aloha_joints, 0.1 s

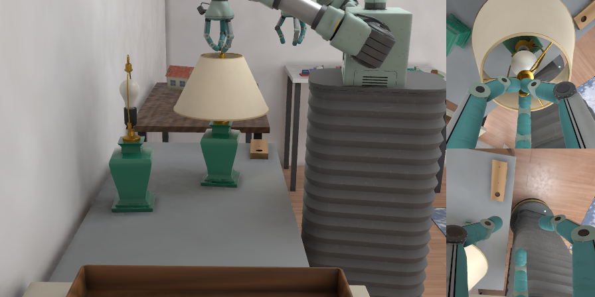R joints 151 85 -117 124 -131 153 -9, 286 -434 1171, 0 0 -100, -98 22 0, 56, tips 0 -36 146, 31 18 147, -31 18 147. L joints 117 0 -99 70 -99 112 -65, 502 -62 1184, 0 0 -100, -11 -99 0, 6, tips 0 7 143, 6 -4 143, -17 -3 146. Torso joints 414. Base. Camera 172 1752 1421, 16 -94 -30, -98 -17 1
[2.042, 0.003, -1.722, 1.220, -1.722, 1.954, -1.127, 0.04, 0.000, 0.007, 0.143, 0.006, -0.004, 0.143, -0.017, -0.003, 0.146, 2.633, 1.486, -2.043, 2.158, -2.284, 2.675, -0.166, 0.39, 0.000, -0.036, 0.146, 0.031, 0.018, 0.147, -0.031, 0.018, 0.147, 0.414, 0.000, 0.000, 0.000]

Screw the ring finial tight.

[2.045, -0.002, -1.727, 1.220, -1.713, 1.949, -1.245, 0.00, 0.000, 0.006, 0.142, 0.001, -0.001, 0.140, -0.001, -0.001, 0.139, 2.634, 1.487, -2.043, 2.160, -2.285, 2.677, -0.166, 0.39, 0.000, -0.036, 0.146, 0.032, 0.018, 0.147, -0.031, 0.018, 0.147, 0.414, 0.000, 0.000, 0.000]
